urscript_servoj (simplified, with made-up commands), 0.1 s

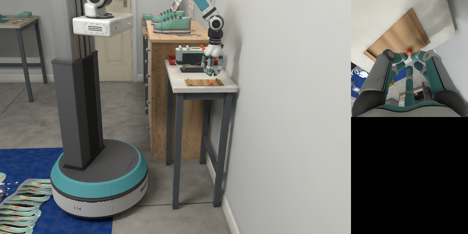R joints -4 52 87 0 41 73, 664 47 890, 0 0 -100, 34 -94 0, 23, tips 0 -20 146, 18 -6 146, 11 16 146, -11 16 147, -18 -6 146. Torso joints 772. Camera 830 -1531 1379, -20 88 -43, 97 23 3
servoj([-0.0623, 0.9144, 1.5111, 0.0086, 0.7107, 1.2753])
rq_move(218)
set_thumb([0.000, -0.020, 0.146])
set_index([0.018, -0.006, 0.146])
set_middle([0.011, 0.016, 0.146])
set_ring([-0.011, 0.016, 0.147])
set_little([-0.018, -0.006, 0.146])
set_torso([0.772])

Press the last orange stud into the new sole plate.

servoj([-0.0632, 0.9790, 1.4892, 0.0090, 0.6683, 1.2759])
rq_move(217)
set_middle([0.012, 0.016, 0.146])
set_ring([-0.012, 0.016, 0.147])
set_little([-0.018, -0.006, 0.147])
